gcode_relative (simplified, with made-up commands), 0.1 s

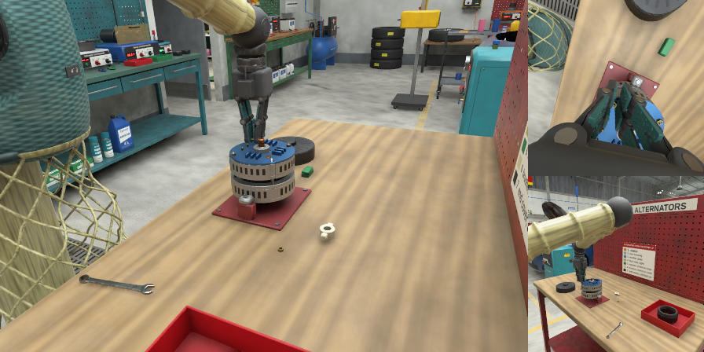R 695 -131 149, 0 0 -100, 97 -24 0, 9. Camera 802 -954 424, -10 90 -42, 100 9 -4

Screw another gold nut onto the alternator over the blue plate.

G91 G1 X1.7 Y-1.6 Z0.0 A0.1 B0.0 C-10.4 S6.4
